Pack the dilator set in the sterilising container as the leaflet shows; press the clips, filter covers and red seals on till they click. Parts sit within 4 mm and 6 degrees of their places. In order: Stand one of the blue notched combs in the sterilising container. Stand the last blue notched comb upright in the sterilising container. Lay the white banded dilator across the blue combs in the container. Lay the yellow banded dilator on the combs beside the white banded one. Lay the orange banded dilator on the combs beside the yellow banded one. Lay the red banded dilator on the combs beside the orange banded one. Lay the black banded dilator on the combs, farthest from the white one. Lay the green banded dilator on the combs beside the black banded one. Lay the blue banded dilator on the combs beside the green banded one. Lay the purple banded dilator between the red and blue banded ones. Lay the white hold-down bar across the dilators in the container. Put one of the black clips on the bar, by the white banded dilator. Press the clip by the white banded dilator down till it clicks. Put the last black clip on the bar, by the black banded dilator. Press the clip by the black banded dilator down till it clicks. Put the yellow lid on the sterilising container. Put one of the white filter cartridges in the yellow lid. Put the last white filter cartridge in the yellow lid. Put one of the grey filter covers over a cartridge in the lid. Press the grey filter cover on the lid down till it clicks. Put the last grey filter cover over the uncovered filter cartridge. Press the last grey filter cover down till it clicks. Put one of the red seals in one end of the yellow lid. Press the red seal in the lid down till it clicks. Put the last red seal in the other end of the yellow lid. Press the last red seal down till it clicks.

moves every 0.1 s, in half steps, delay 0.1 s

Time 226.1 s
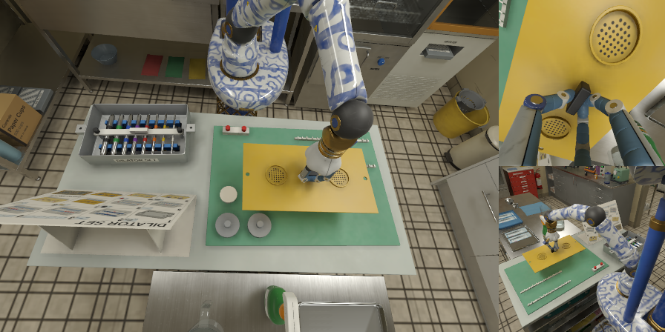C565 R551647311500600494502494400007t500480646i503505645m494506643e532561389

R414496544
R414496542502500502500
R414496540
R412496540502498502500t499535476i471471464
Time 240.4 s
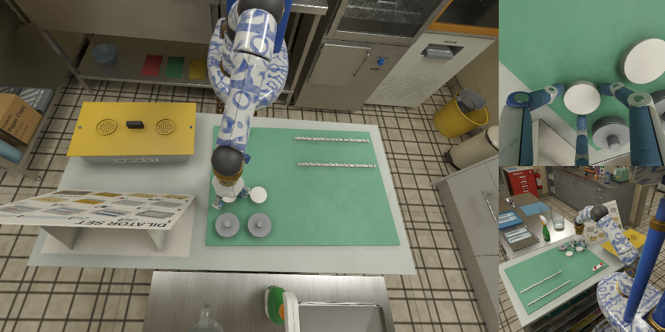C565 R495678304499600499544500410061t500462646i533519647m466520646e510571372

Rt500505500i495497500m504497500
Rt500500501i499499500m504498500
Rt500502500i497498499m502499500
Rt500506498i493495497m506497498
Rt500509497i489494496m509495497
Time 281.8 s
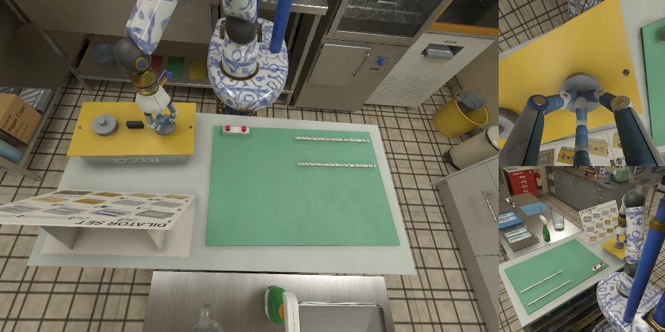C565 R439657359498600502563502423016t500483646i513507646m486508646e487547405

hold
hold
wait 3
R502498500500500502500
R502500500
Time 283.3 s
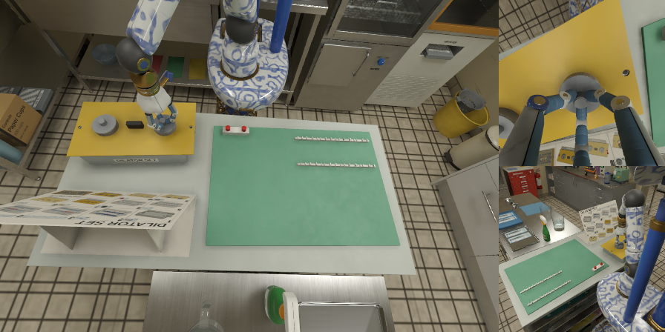C565 R439657359498600502563503423016t500483646i513506646m486507646e487547405

hold
R500500500
hold
R500502500t499522487i477485483m524484482
R500504500t499524486i476484482m525483481
R500506500t499524486m526483480
R500510500t499523486i476484482
R500514500
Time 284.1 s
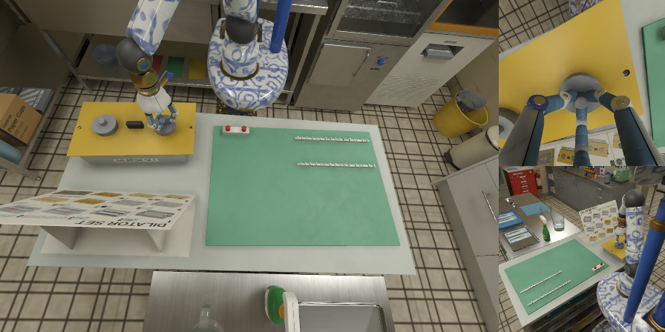C565 R439658359497600501563503423015t500483646i513506646m486507646e487547405

R500516500
R500518500t500523487i473485480m527485480
R500520500
R500522500
hold
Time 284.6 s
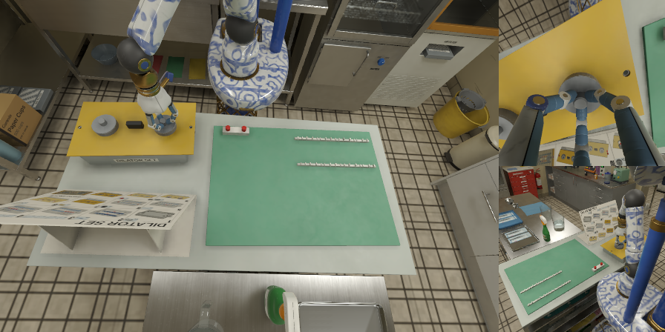C565 R439658359497600501563503423015t500483646i512506645m487507645e487547404

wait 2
R500510500
R500500500t500517492i479488487m521488487
R500498500t500506497i492496496m508496496
Rt500499500i500500499m499500500
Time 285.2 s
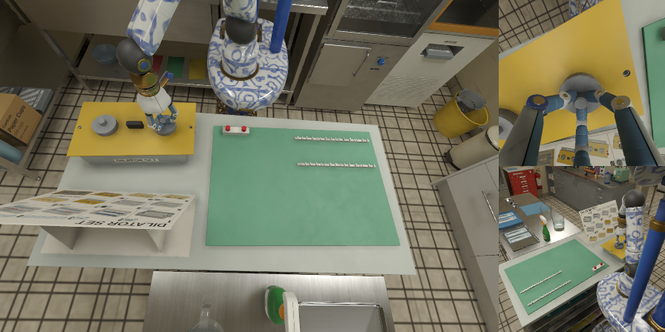C565 R439658359497600502563503423016t500482646i513507646m486508646e487547405

Ri501500500m499500500
Rt500499500i501501500m499501500
Rt500498500i501501500m499501500
Rt500497499i503502499m497502499
Rt500497499
Rt500499500i504502500m497502500
Rt500499501i504502501m497501501
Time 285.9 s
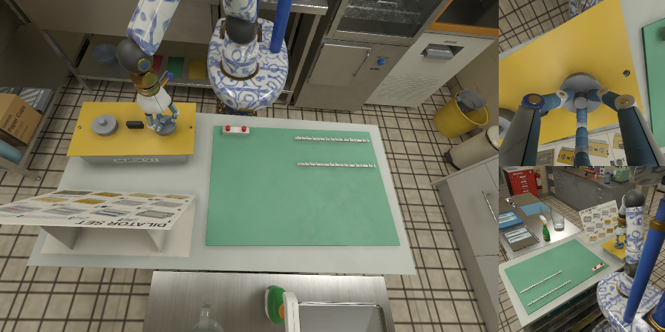C565 R439658359497600502563503423024t500478645i516509645m483510645e487547405

Ri503502501m498501501
Ri502502501
Rt500499500
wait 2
R504482501i502501501
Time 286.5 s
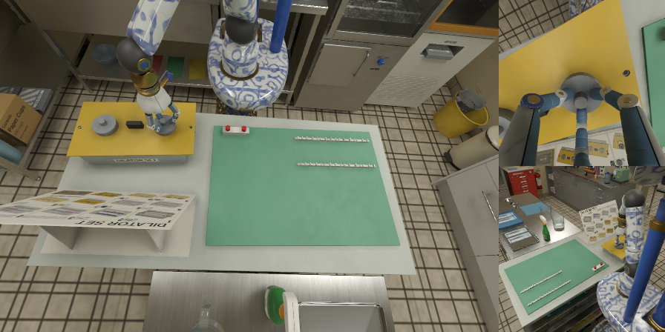C565 R439658359497600502563503423030t500476646i520511646m480511646e487547405

R516464501i501501500
R550466505500502500500t500503499i496498499m504498499
R583480509500504498500t500501500i499500500m500500501
R600490513500504498500t500504499i495497498m505497498
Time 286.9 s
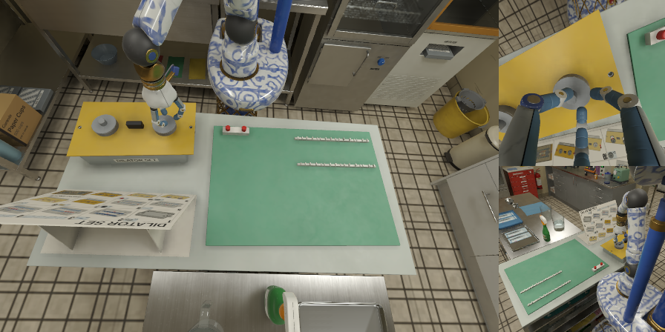C565 R447652360497600501562503422028t500477646i519511646m482510646e490545410

R604496514500506498500t500499501i501501501m498501501
R606498513500508498500
R606498513500506498500m497502501
R606500513500506498500
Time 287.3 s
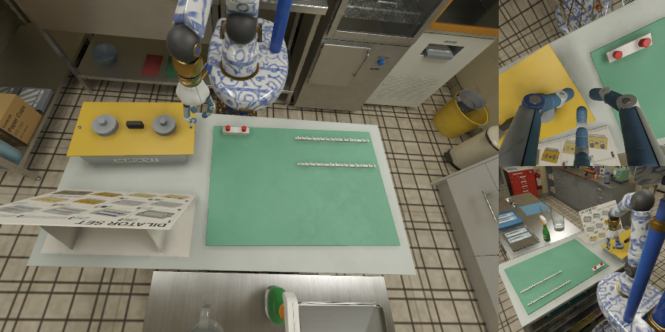C565 R470651363498600500559502419028t500477647i519511647m481511647e497541422

R606504513500508498500i501500500
R606510513500506498500
R604518514499506496500
R589536510499506496500
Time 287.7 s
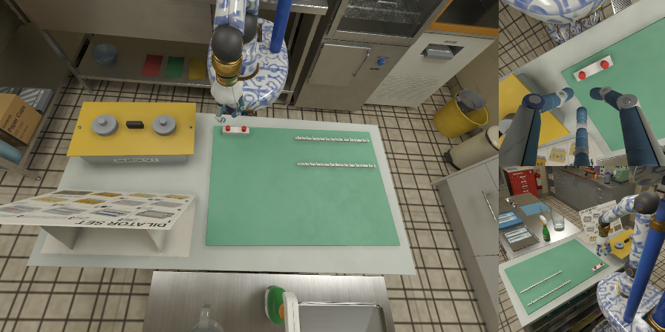C565 R494653366498600499555501416030t500477647i520511647m480511647e500540430

R570552508500506498500
R541552505
R517544503
R504526501
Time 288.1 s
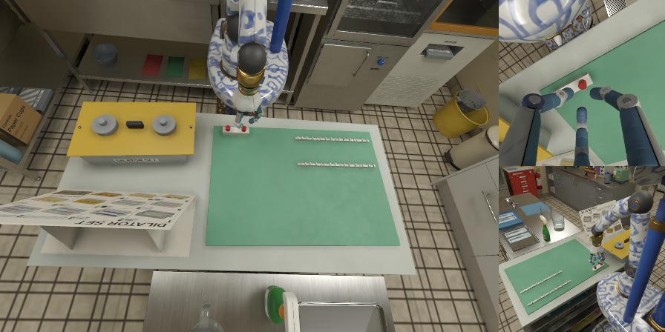C565 R507663367498600499552500415030t500477647i520511647m480511647e503540424

hold
R500500500500500498500
hold
hold
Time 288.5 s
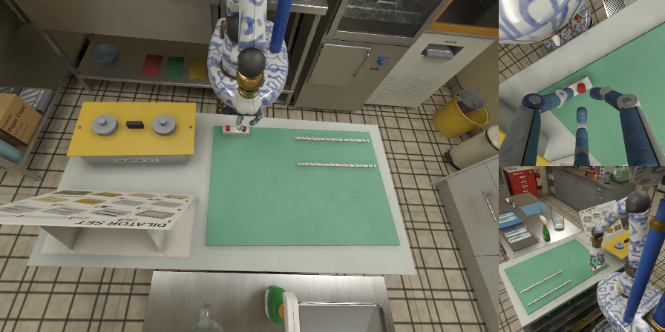C565 R507665367499600499552499415030t500477647i520511647m480511647e503541421

hold
hold
R500518500
R498538500502500500500
R498542498
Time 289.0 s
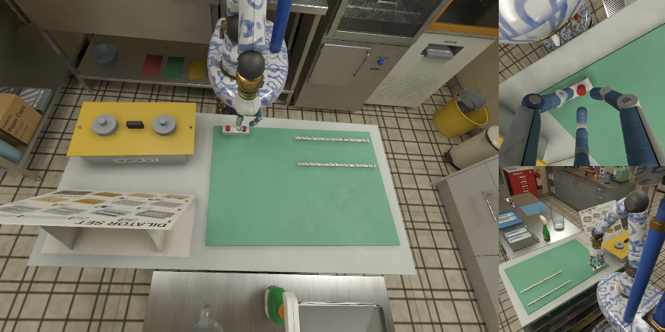C565 R507668367500600499552499415030t500477647i520511647m480511647e503541420

R500534500
R500518502
hold
hold
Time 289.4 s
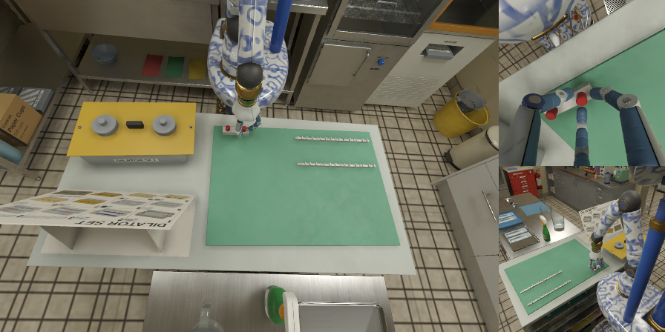C565 R507674367500600500552500415030t500477647i520511647m480511647e505543412

Rt500503500i497499500m502499500
Rt500505500i495497500m504498500
Rt500505500
Rt500505500i495497500m504498500
Rt500505500i495497500m504497500
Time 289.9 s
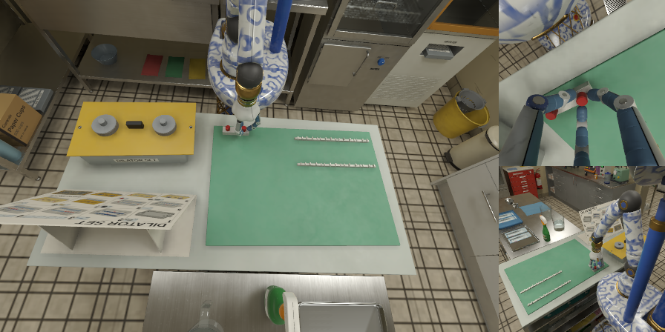C565 R507674367500600500552500415021t500482647i516509647m483510647e504543412

Rt500505500i495497500m504497500
Rt500501500i497498500m504497500
Rt500503499i496498498m503499499
Rt500507496i491495494m508496495
Rt500511495i487492492m512494493
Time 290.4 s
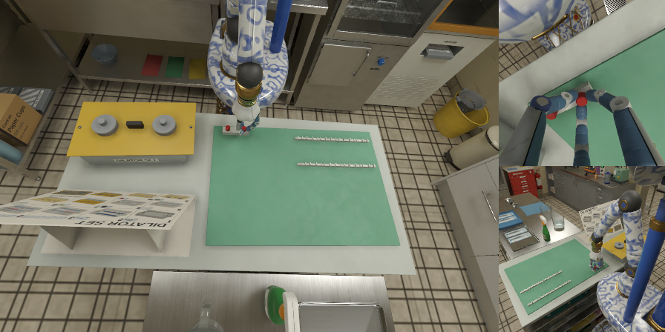C565 R507674367500600500552500415015t500484647i513508648m486508647e504543412

hold
Rt500508496i490494494m509495495
hold
hold
R500480500i490494495
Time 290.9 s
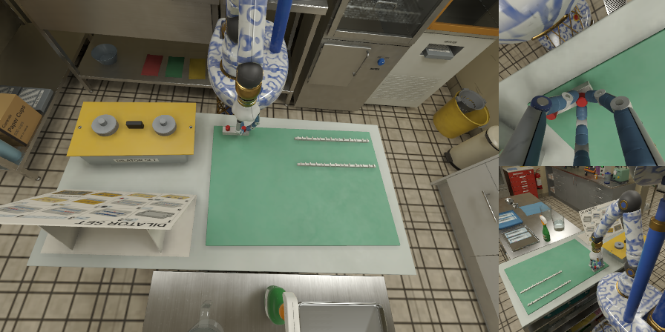C565 R507674367500600500552500415013t500486646i512507646m487507646e504543412

R498456498
R487434498
R475424496t500508496i489493494m511494494
R448432493t500510496i488492493m512494494
